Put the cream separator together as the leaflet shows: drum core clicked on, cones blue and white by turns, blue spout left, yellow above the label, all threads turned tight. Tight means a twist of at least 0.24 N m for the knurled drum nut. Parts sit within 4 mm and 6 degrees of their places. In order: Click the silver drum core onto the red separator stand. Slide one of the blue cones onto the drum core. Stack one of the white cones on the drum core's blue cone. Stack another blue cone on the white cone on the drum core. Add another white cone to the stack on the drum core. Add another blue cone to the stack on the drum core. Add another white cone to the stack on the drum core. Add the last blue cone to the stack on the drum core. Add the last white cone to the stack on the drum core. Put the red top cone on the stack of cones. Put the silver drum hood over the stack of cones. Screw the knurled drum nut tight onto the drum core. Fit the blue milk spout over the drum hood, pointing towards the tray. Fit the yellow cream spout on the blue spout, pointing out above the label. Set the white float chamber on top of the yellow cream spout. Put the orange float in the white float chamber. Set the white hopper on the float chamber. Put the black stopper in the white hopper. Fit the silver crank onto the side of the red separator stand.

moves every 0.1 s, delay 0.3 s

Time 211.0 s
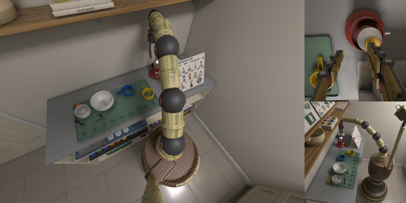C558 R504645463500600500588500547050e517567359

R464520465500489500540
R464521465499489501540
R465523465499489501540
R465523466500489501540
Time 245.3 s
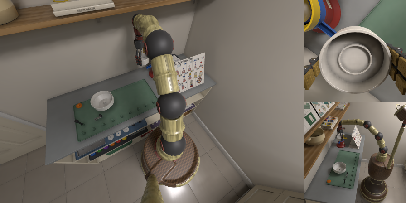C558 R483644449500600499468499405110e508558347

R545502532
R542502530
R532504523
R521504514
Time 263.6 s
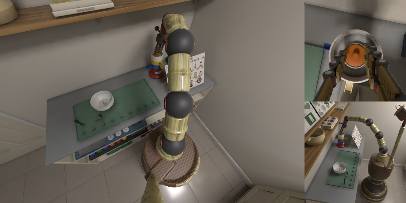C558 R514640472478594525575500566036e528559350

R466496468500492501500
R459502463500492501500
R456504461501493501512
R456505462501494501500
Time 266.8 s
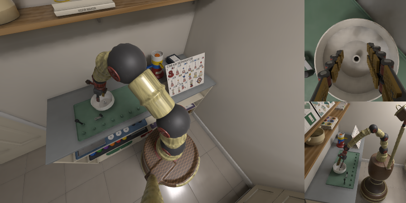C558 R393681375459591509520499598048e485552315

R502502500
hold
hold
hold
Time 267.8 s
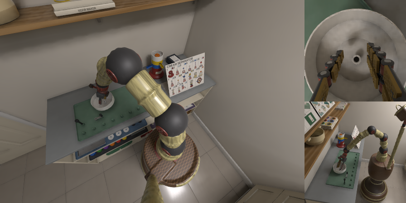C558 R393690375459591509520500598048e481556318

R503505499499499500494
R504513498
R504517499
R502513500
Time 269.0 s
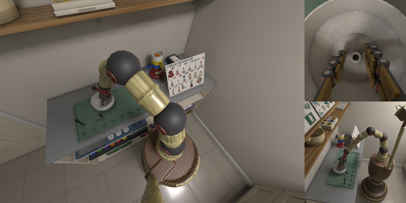C558 R394697375459591508519500598036e479560320

hold
hold
hold
hold
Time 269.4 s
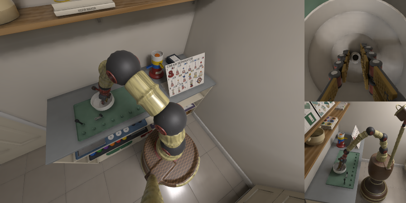C558 R394697375459591508520500598021e479560320

hold
R501489500
R502479500
R504463502
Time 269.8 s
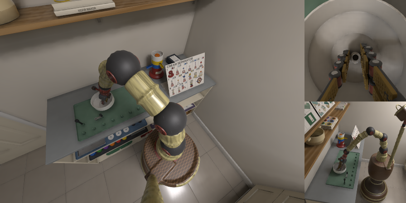C558 R394697375459591508519500598021e479560320

R508454505500501500500
R513447511500502500500
R519448516500502500500
R526452522500502500500
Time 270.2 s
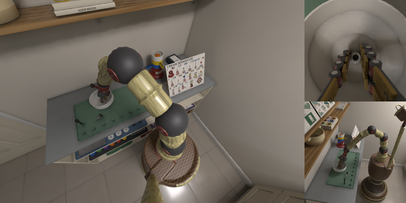C558 R395687375459591508520500598021e482556318

R531457525500502500500
R534461528500502500500
R536465530500503499500
R538469532
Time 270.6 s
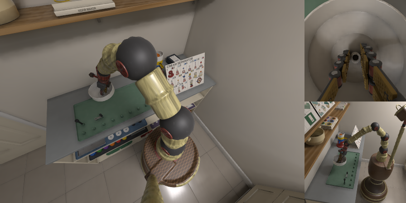C558 R403667382459591509522500597021e492547314

R540472533499502500500
R541474534500503500500
R542476535500503500500
R543478535500502499500
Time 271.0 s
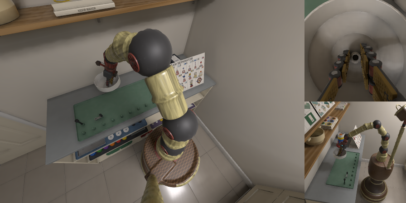C558 R418654394459591510525500597021e501543312

R543479535500502499500
R543482535500503499500
R543483536501503500500
R544485536501502500500
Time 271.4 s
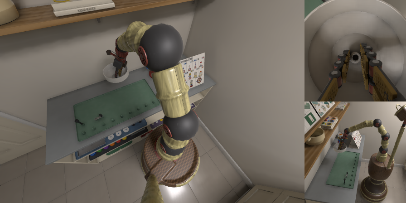C558 R435645408460591511528501596021e507541315

R544485535500502500500
R543487535500503499500
R543487535
R543488535501502500500
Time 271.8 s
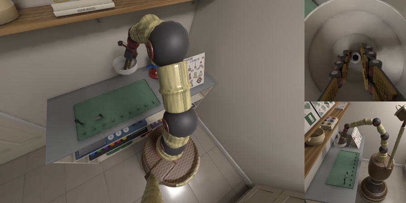C558 R452639423460591512531501595021e512542319

R543489535501503500500
R543490535501503500500
R543492535501503500500
R543493534
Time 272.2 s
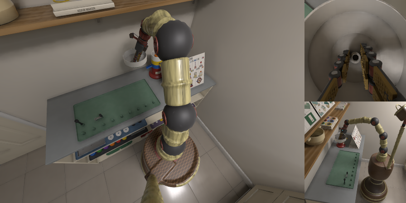C558 R470635437460591513534501594021e517544327

R543493534500502499500
R543494534500503499500
R543495535501503499500
R543497534501503500500
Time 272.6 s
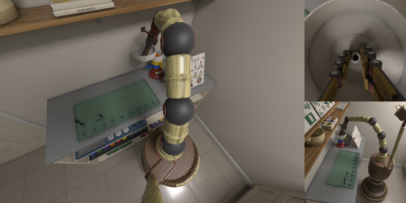C558 R488632452461591515537501593021e522549337

R540499531501504500500
R530502523501504500500
R519503514
R508501506501501499500
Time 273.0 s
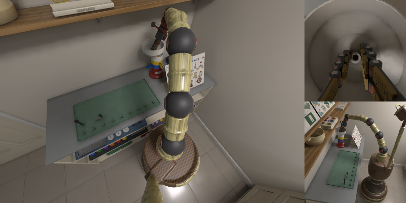C558 R507631467462591516541501591021e529557349

hold
R500497498
hold
hold
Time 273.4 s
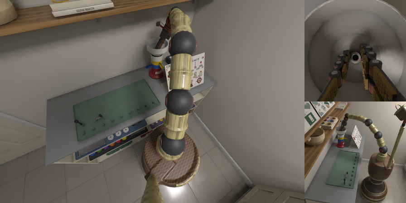C558 R513633472463591517544501590021e532563355

hold
R499497497
hold
hold
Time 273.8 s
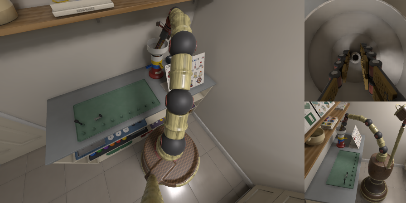C558 R514633473463591518544501590021e532563355

hold
hold
R500502498
R500505498500501501500
R499507498
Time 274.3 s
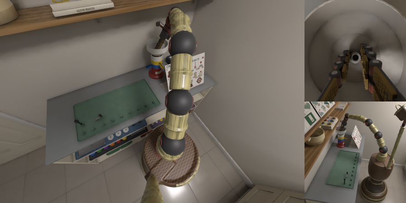C558 R513633472463591518544501590021e532562355

R500507498500500500523
hold
R500500498
hold
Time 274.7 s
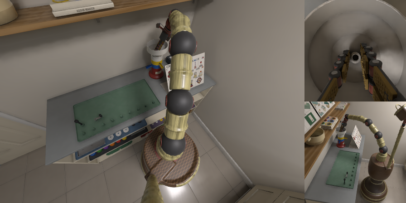C558 R513636472462591518545501590021e532563355

hold
hold
hold
hold
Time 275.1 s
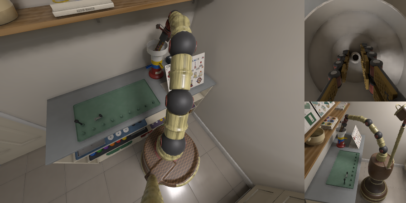C558 R513637472463591518544501590025e532563356

hold
hold
R503490496
R507481494
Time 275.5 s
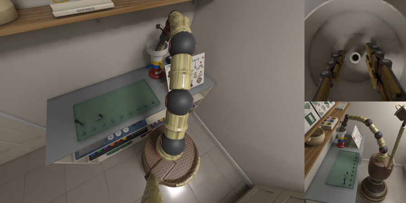C558 R513637472463591518544501590044e532563356

R510470491502497502500
R510466486502493504500
R506462476502490505500
R498462466502488506500
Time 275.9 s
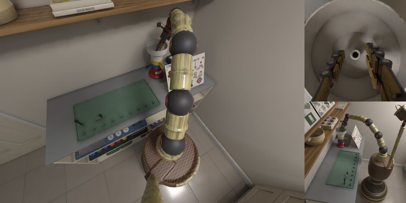C558 R515633471462591517544501590044e533562354

R486469456502489506500
R477480450501490505500
R469490449501491504500
R465496451500492504508
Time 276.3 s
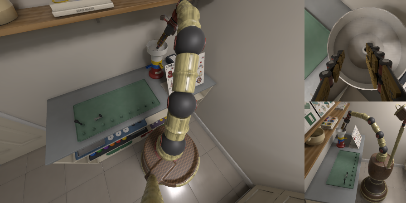C558 R516618461453587515531500595044e535556347

R462502453499493503500
R462505455500494503500
R460508457500495503500
R459508458500495502500
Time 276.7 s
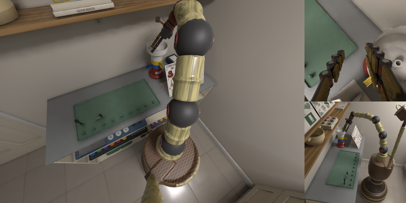C558 R503615441447584511519500598044e532545332

R458510459499496502500
R457512460499496502500
R457513461500496503500
R457513462500496503500
